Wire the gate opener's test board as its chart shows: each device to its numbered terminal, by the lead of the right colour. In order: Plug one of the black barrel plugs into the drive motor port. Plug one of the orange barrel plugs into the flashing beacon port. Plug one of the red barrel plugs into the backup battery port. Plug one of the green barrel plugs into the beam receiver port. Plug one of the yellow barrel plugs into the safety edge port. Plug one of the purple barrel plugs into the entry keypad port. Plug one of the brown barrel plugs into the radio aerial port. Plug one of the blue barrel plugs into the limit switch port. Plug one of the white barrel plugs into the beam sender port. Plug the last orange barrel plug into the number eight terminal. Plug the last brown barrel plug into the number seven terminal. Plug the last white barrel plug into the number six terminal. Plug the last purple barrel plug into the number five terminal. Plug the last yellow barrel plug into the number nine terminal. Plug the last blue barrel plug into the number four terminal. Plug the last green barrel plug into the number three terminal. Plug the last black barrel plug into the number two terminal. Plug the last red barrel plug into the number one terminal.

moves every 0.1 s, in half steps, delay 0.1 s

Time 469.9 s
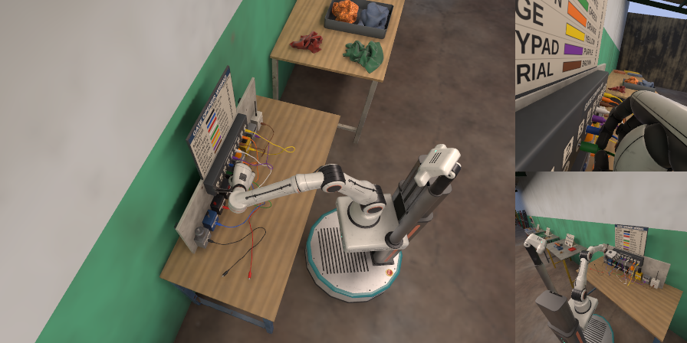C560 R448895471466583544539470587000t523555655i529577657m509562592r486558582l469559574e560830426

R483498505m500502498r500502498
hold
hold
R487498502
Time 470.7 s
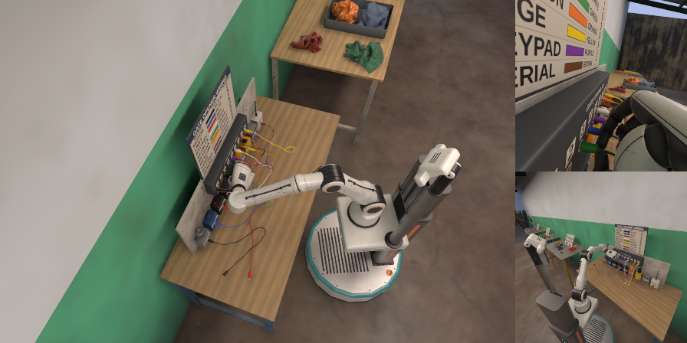C560 R447895471466583544539469587000t523555654i529577657m509564589r486560580l469559573e560830426

hold
R500496498
hold
Rr499501499l500500499
Rt503511494i500488493m500500502r500500502l501499501
Rt501499498i498500497m500499508r500499505l500499502
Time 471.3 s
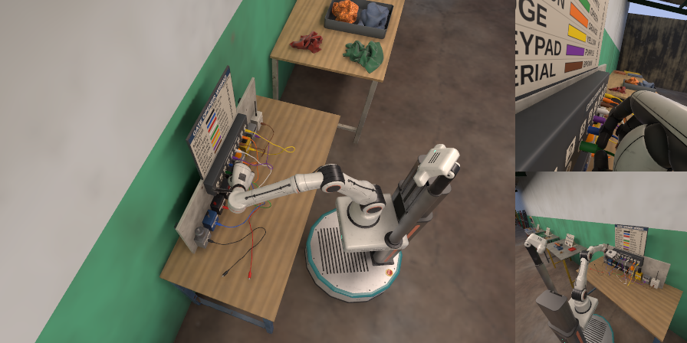C560 R447895471467583544538469587000t524555655i529577657m509564589r486560579l469559572e560830426

Rt501489501i497511499m500498514r500497511l502496508
R502496498t501487502i497515500m500499512r500498507l501498507
Rt500488501i496514502m500500508
Rt500495499i498506501r500500503l500500502
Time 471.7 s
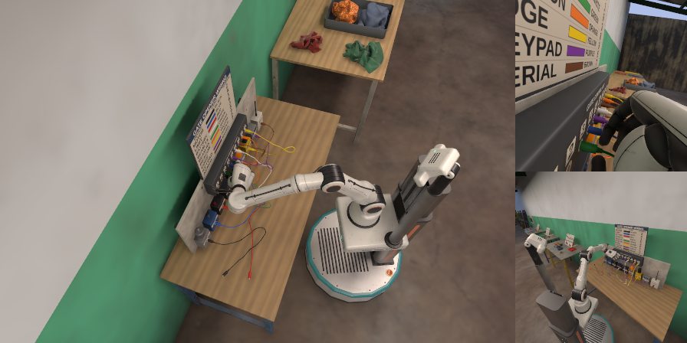C560 R447895470466583544538469587010t525544656i526589656m509562603r486558589l470556580e560830426

Rt500499499i499501500l500500503
Ri500499500r500500503
Rt500501500r500500503l500500503
hold
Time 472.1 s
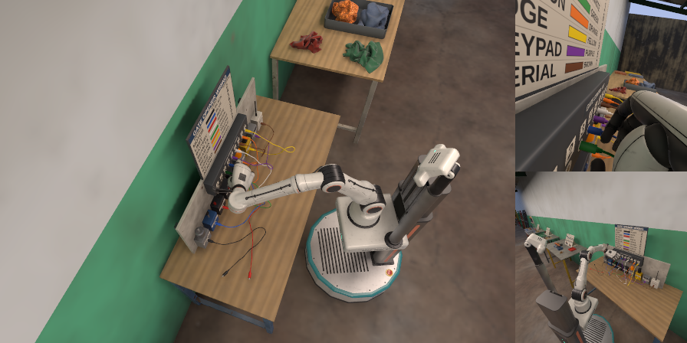C560 R447895470466583544538469587014t524541655i524592657m509562605r486557593l469556583e561830426

R504500501
hold
R504498501l501500500
R504498499
R506498499
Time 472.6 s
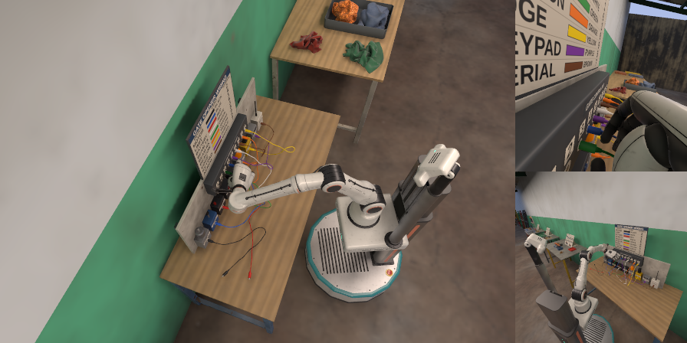C560 R448895470466583544538469587014t524542654i524592657m509562605r486557594l469556585e561830426

hold
R507492497
R512484492500498502500
R520470473500492502500
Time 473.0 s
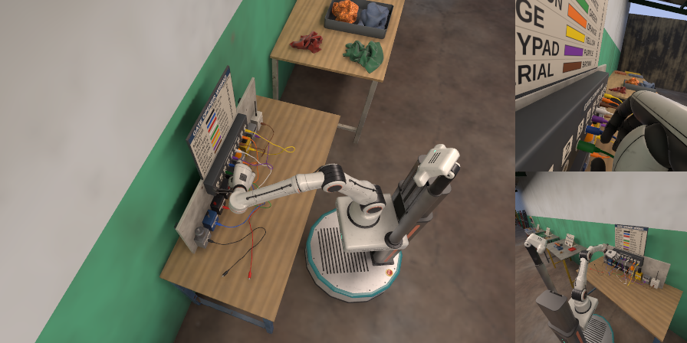C560 R448895470466583544538469587014t524542654i524592657m509562605r486557594l470556585e562829426

R529460449498482500500
R529464418494468499500
R521476394490454498500
R511492384487448495500
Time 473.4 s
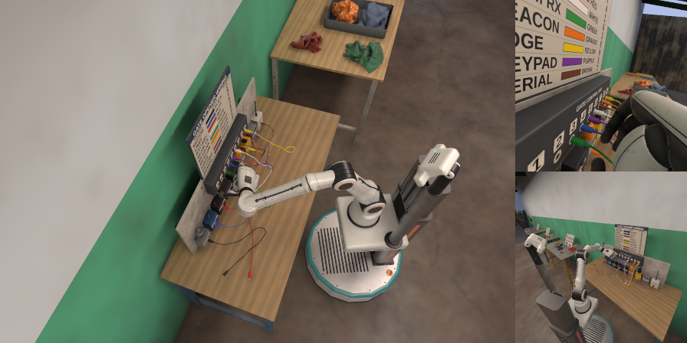C560 R453888458460584537525471592014t524542654i524592657m509562605r486557594l470556585e573821424

R504504380485446495500
R497518381484446497500
R495530381484446497500
R492540388482450496500
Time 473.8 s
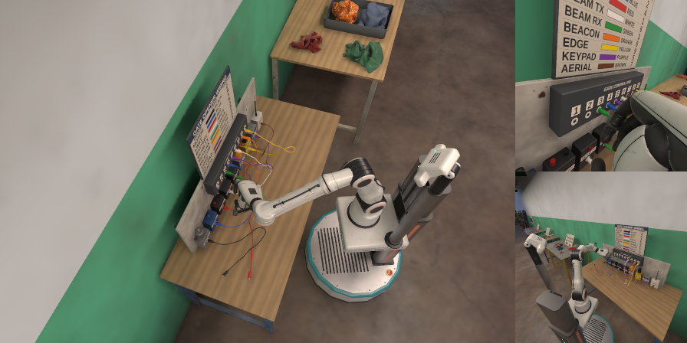C560 R453889430452587512486479597014t524542654i524592657m509562605r486557594l470556585e587815424

R489548390482454496500
R489558394482458496500
R488564400482460496500
R486574407483464494500
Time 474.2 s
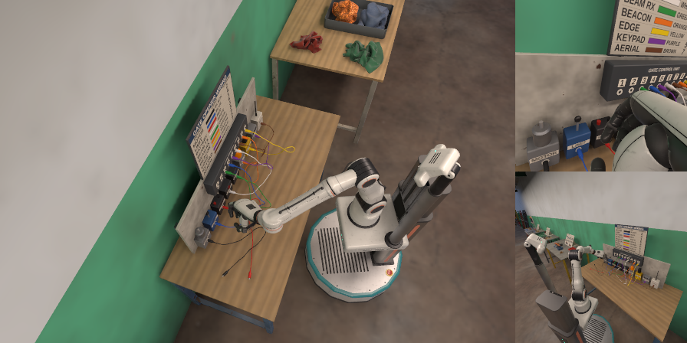C560 R450900404455588486453490588014t524542654i524592657m509562605r486557594l470556585e589815423

R485580411483468494500
R486588418485472493500
R485592424485476493500
R485596434487480493500
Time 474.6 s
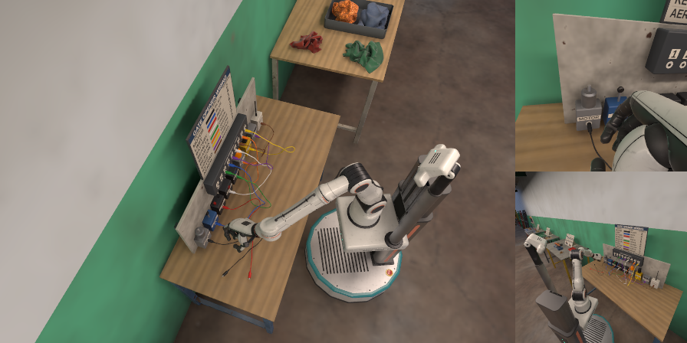C560 R448918383466588467433502574014t524542654i524592657m509562605r486557594l470556585e581818419

R485596444491484492500
R486582456495488495500
R488564469499494496500
R490548480498496498500
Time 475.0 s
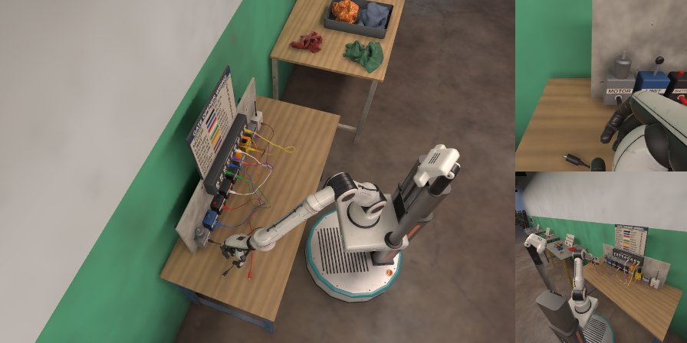C560 R445938369476587458425510565014t524542654i524592657m509562605r486557594l470556585e569826413

R490532490498498498500
R494514499
R498502502
hold
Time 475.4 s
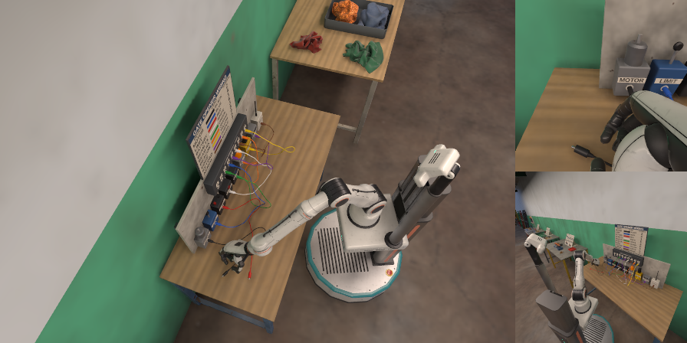C560 R443946365479588457424512564014t524542654i524592657m509562605r486557594l470556585e564831410

hold
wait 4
R491504492500504502500
R479510482500508502500
R476518475500510500500
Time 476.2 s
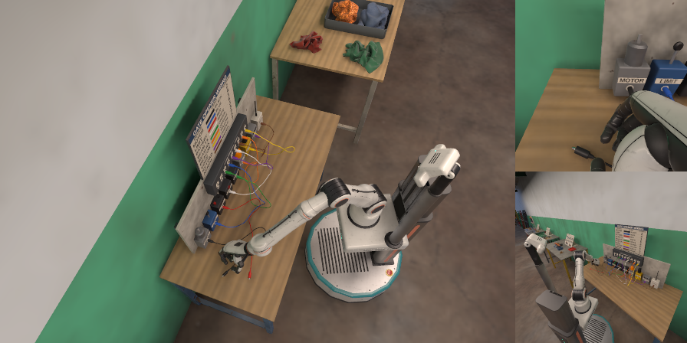C560 R442947364477587457424512564014t524542654i524592657m509562605r486557594l470556585e563832409

R480522478500510502500
R488526487
R496526497
R502522502
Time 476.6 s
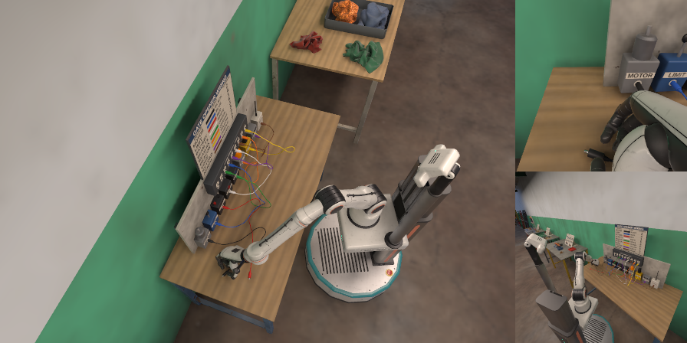C560 R437952360475588459429512569014t524542654i524592657m509562605r486557594l470556585e558838405

R504518503500500500500
R502510502
hold
hold
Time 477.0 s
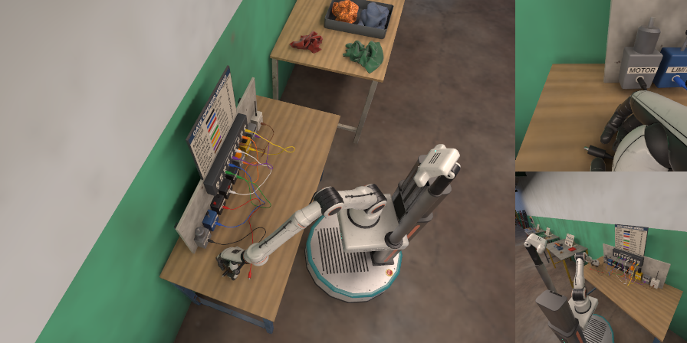C560 R437956360474587459428511569013t524542654i525591656m509562605r486557594l470556585e557840404

hold
Rt500504500i500497501
hold
Rt500504500i500496501
Rt500503500i500496501
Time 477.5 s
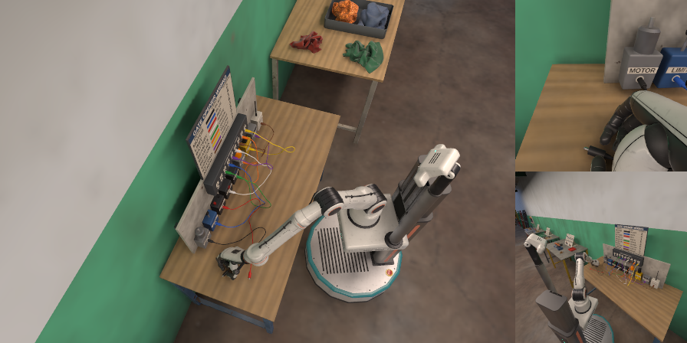C560 R436956360474588459429511569009t524545655i525588656m509562605r486557594l470556585e557840404

Ri500496501
Rt500503500i500496501
Rt500503500i500496501
Rt500504500i501496501
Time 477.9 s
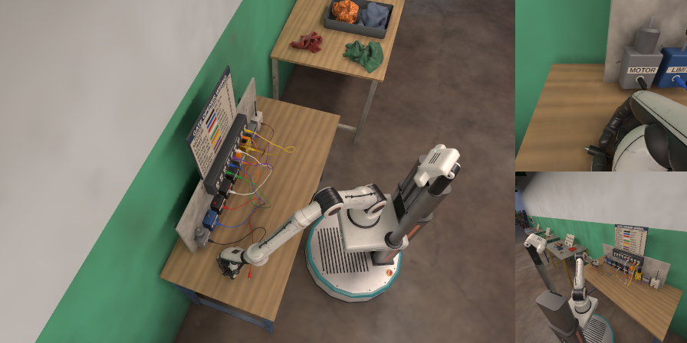C560 R436956360474587459428511569003t525548655i526583656m509562605r486557594l470556585e557840404

Rt500498500i501496501
Rt500499500i500501500
Rt500503498i500498499m500500499r500500499l500500499
Rt501508497i500496498m500499495r500500496l500500496
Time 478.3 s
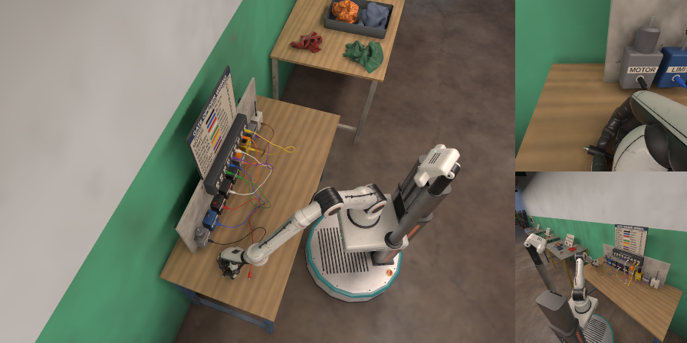C560 R437956360474587459428511569002t525548655i526580656m509562605r486557594l470556585e557840404

Rt501510496i501494497l501500496
Rt501508497i501494497m500500495r500500496l501501496
Rt501508497i501493497m500500495r500500496l501501496
Rr500500496
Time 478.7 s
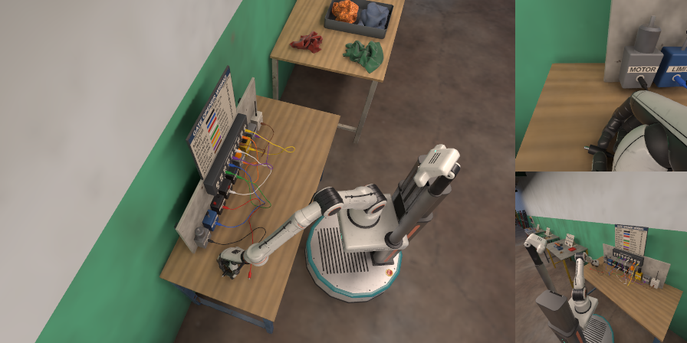C560 R437956360474587459428511569000t525551654i526579655m509562600r486557589l470556580e557840404

Rm500500496r500501496l500501497
Rm500500496r500501496l500501497
hold
R502494498500500502500t501512495i502489495m500500496r499501496l500501497
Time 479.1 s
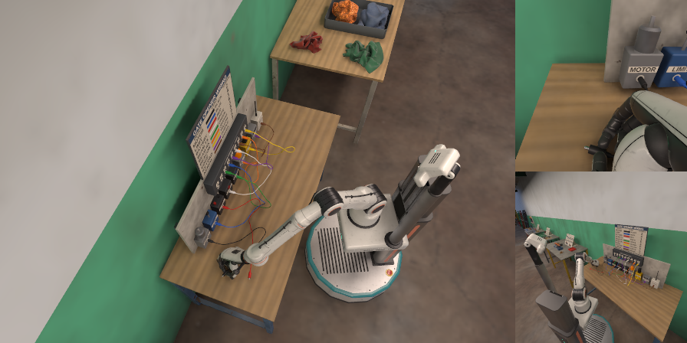C560 R437956360474587459428511569000t525551654i526579656m509562594r486558584l470558576e557840404

R497480495499500504500t501514494i502488494m500501497
R491452486496498507500t501513494i502488494m500501497r499501497l500501498
R486422477494496509500t501508497i501492497m500502498r500502498l500501498
R486400471496498511500t501506497i501494497m500502498
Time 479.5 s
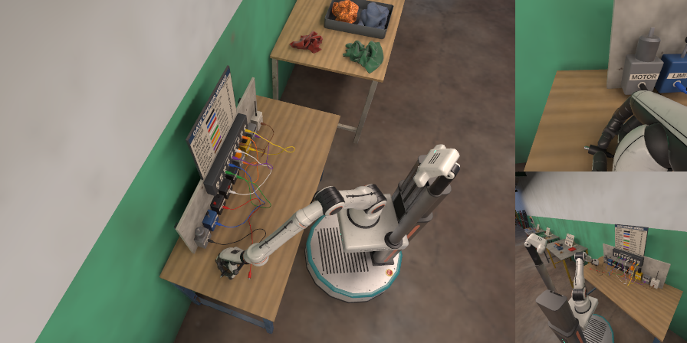C560 R435949357471586457427510568000t524551654i526579656m509563590r486559580l469559573e558839404

R484382468501504516500r500502499
R490376478507510516500t501507497i501493497
R496366489511518515500t501509496i501492496
R508366510514526513500t502510495i502491495
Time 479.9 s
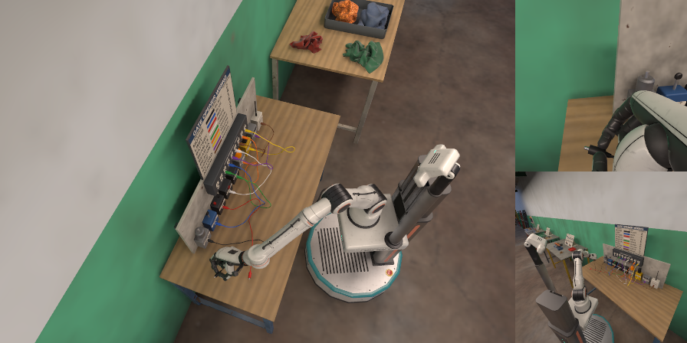C560 R431923352460583461430500571000t524551654i526579656m509565589r486561579l469560572e565833404

R521368527516534513500t502512495i502489494
R530378543516540511500t502513494i503488493
R533386549514544511500t502515493i503487492
R538396563510548510500
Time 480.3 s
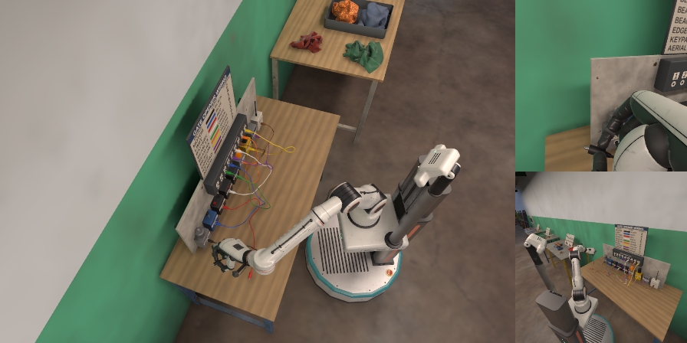C560 R435895359445582482452486586000t525551654i527579656m509565589r486561579l469560572e572828403

R548412577509550508500i502486492
R557432593509550506500
R562452606508548502500
R563470613507540497500
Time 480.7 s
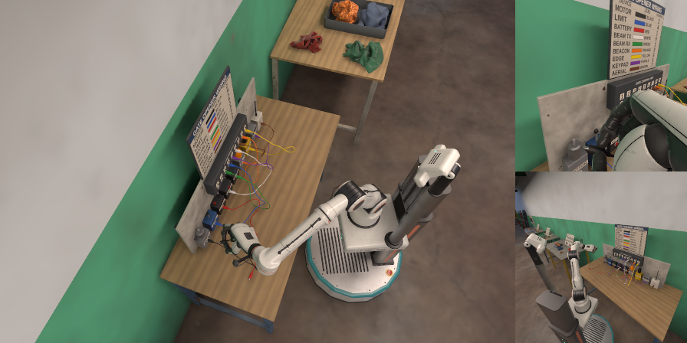C560 R446877378439579508486479597000t525551655i528579657m509565589r486561579l469560572e576825403

R564482617507532495500
R561494620508524491500
R555510621511520488500
R550524626511520486500
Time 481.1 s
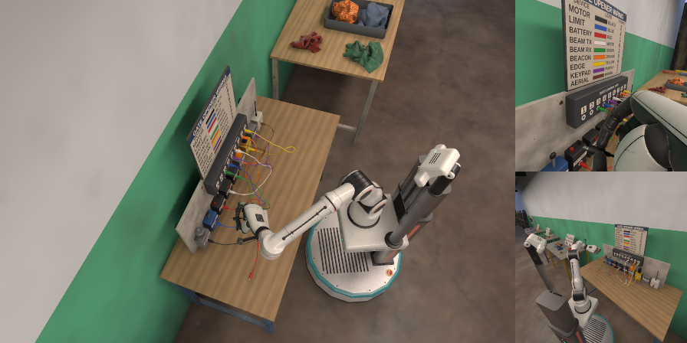C560 R460874404445580523505475597000t525551655i529579657m509565589r486561579l469560572e583819412

R542536625509520485500
R530544626507522485500
R511548627507526487500
R482548619506528491500
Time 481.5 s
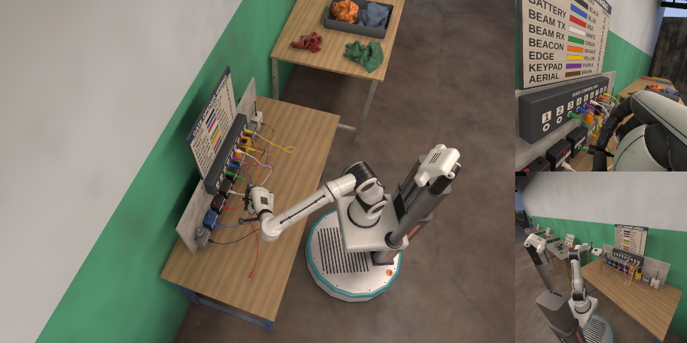C560 R468882431457583534516470594000t525551655i529579657m509565589r486561579l469560572e587816419

R452546605503526495500
R436538585502522500500
R435526560501516504500
R445516540501510506500
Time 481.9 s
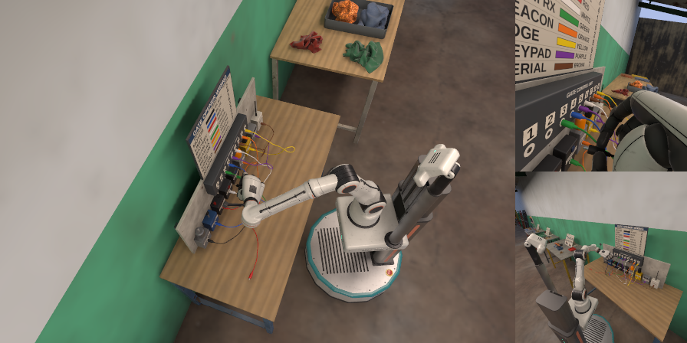C560 R458891452465584542531468590000t525551655i529579657m509565589r486561579l469560572e573822421

R462510525499506506500
R479504514
R493500507502500502500t503515493i500485492
Rt503513494i500487493
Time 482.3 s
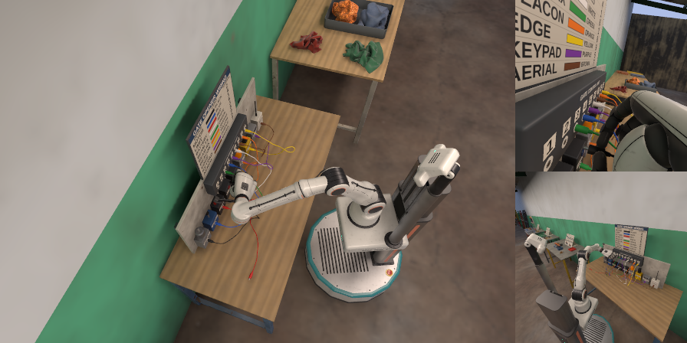C560 R450893457465583543536470588000t525551655i528579657m509565589r486561579l469560572e563828421

Rt502509497i500491496
Rt502507497i501494497
hold
hold
